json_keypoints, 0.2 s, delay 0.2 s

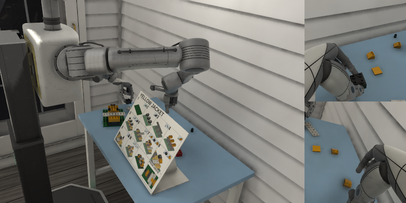R 563 -130 904, 0 0 -100, 70 71 0, 26, tips 15 22 122, 17 80 124, 7 47 80, -11 43 72. L 483 178 840, -2 -49 -87, -100 5 0, 13, tips 15 -30 134, 17 -71 135, 7 -47 70, -11 -45 62. Base. Camera -170 -1097 1572, 49 74 -46, 85 -52 6
{"right": {"points": [563.4, -129.2, 1023.9, 547.2, -145.9, 904.0, 579.6, -113.3, 903.9], "thumb": [15.0, 21.6, 121.6], "index": [16.7, 80.0, 123.7], "middle": [7.1, 47.5, 80.1], "ring": [-10.7, 43.4, 71.7]}, "left": {"points": [485.5, 237.6, 944.1, 466.4, 179.1, 839.8, 499.2, 177.4, 840.0], "thumb": [15.2, -29.8, 133.9], "index": [17.0, -70.6, 135.4], "middle": [7.2, -47.1, 69.9], "ring": [-10.7, -44.9, 61.6]}, "base": [0.0, 0.0, 0.000]}

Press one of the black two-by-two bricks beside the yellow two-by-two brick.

{"right": {"points": [563.2, -129.3, 1023.9, 547.3, -145.8, 904.0, 579.2, -113.5, 903.9], "thumb": [15.0, 21.5, 121.6], "middle": [7.1, 47.5, 80.2], "ring": [-10.7, 43.4, 71.8]}, "left": {"points": [420.9, 246.8, 962.1, 393.9, 192.7, 857.9, 413.0, 186.9, 857.9], "thumb": [18.8, -65.3, 118.9], "index": [22.8, -34.4, 118.2], "middle": [7.2, -48.1, 68.4], "ring": [-10.7, -46.3, 60.6]}, "base": [-0.2, 0.2, 0.000]}
